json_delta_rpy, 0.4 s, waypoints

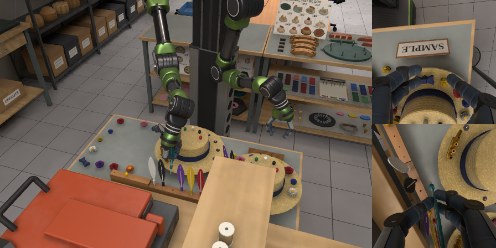R 583 167 205, -16 -11 -98, -99 8 15, 0, tips 0 -6 145, 12 8 147, -12 6 147. L 191 489 170, 0 0 -100, -3 100 0, 40, tips 0 29 146, 12 -28 146, -12 -28 146. Base. Camera 1324 677 1086, -67 -40 -62, -51 86 -1

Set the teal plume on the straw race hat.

{"right": {"position": {"x": -42.7, "y": -18.1, "z": 12.0}, "rotation": {"roll": -17.9, "pitch": -1.7, "yaw": -23.2}, "thumb": {"thumb_x": 0.0, "thumb_y": 10.8, "thumb_z": -5.0}, "index": {"index_x": 0.0, "index_y": -8.3, "index_z": -3.5}, "middle": {"middle_x": 0.0, "middle_y": -9.3, "middle_z": -3.8}}, "left": {"position": {"x": 0.1, "y": -0.1, "z": 0.0}, "rotation": {"roll": 0.0, "pitch": 0.1, "yaw": -0.2}, "thumb": {"thumb_x": 0.0, "thumb_y": 0.4, "thumb_z": -0.3}, "index": {"index_x": 0.0, "index_y": -0.5, "index_z": 0.5}, "middle": {"middle_x": 0.0, "middle_y": 0.3, "middle_z": 0.5}}, "base": {"forward": 0.6, "left": 0.0, "turn_left": 0.0}}
